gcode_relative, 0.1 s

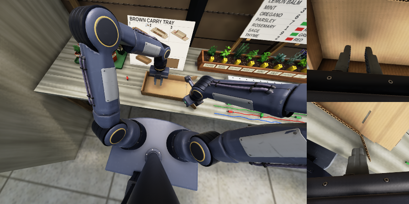R 303 -159 85, 17 -8 -98, 63 -75 17, 0. L 414 50 58, -18 0 -98, 1 -100 0, 26. Base. Camera 30 10 642, 38 7 -92, 18 -98 0

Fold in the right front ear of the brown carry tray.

T1 G91 G1 X-1.5 Y-2.5 Z-8.6 A0.8 B0.8 C-3.9 S0.0
T2 G91 G1 X0.1 Y-3.7 Z-9.7 A0.0 B-2.3 C0.0 S26.3
